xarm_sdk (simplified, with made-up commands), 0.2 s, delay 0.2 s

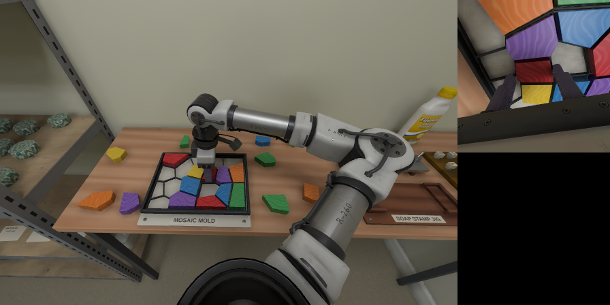R 608 150 42, -1 2 -100, -98 -19 0, 61. Base. Camera 250 15 502, 69 13 -71, 19 -98 0
arm.set_servo_cartesian([607.8, 149.6, 42.1, 179.9, 1.2, -78.8])
arm.set_gripper_position(475)
base.move(0.0, 0.0, 0.0)

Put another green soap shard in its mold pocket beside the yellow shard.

arm.set_servo_cartesian([587.7, 71.8, 68.7, 179.4, 0.7, -100.9])
arm.set_gripper_position(560)
base.move(-0.1, 0.1, 0.0)
